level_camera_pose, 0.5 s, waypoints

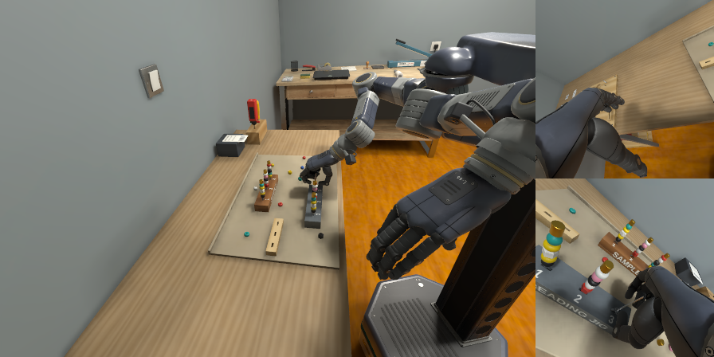R 125 542 764, -10 99 4, -98 -11 18, 12, tips 17 28 106, 17 66 108, 6 43 74, -10 40 66, -21 39 60. L 189 314 260, 0 100 0, 99 0 15, 96, tips 15 12 123, 21 -106 124, 4 -106 125, -13 -107 122, -28 -104 102. Base. Camera 1402, -4 55 84, 100 8 0
R531635441490599504402489518012t500500500i500500500m500500500r500500500l500500500 L547578315500600500599500515096t500500500i500500500m500500500r500500500l500500500 B500500500

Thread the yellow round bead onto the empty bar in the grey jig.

R530622443490599504402489518012i500501501
